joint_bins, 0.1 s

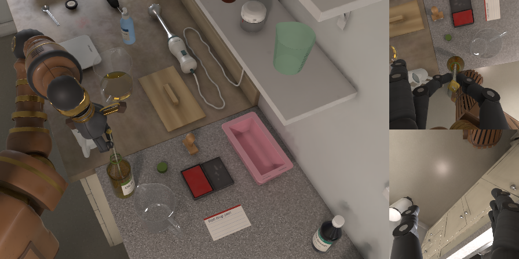R joints -4 146 116 -38 66 105, 434 -370 196, 0 0 -100, 0 100 0, 126, tips 0 -75 145, 23 74 147, 0 74 147, -23 74 147. L joints 54 122 137 -48 106 -25, 229 388 300, 19 18 -96, 50 -87 -6, 5, tips 0 13 145, 23 -88 140, 0 -10 146, -23 -88 140. Torso joints 651. Camera 633 -111 1257, -18 53 -83, 94 34 1

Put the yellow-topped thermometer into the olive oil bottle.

128 128 128 128 128 128 255 128 128 128 128 128 128 128 128 128 128 128 128 128 128 128 128 128 128 0 128 128 128 128 128 128 128 128 128 128 128 128 121
